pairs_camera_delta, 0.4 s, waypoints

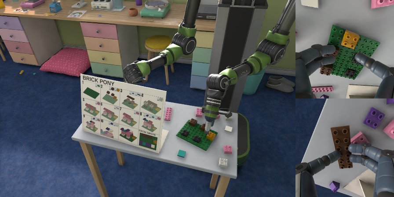R -86 8 1249, 5 76 65, 36 60 -72, 14, tips 0 -16 129, 12 15 131, -12 16 131. L 285 145 1047, 5 76 65, -38 62 -69, 37, tips 0 29 130, 12 -25 131, -12 -26 131. Base. Camera 848, -5 -76 -65

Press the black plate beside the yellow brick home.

R: position x=+95 y=+6 z=-23 rotation rx=-1.4 ry=-23.1 rz=-19.5 grip=-14 thumb thumb_x=+0 thumb_y=+5 thumb_z=-3 index index_x=+0 index_y=-4 index_z=-2 middle middle_x=+0 middle_y=-5 middle_z=-2 | L: position x=+119 y=-62 z=+39 rotation rx=-0.6 ry=-10.7 rz=-9.7 grip=+6 thumb thumb_x=+0 thumb_y=+2 thumb_z=+0 index index_x=+0 index_y=-4 index_z=+0 middle middle_x=+0 middle_y=-4 middle_z=+0 | base forward=+0 left=+0 turn_left=+0.0
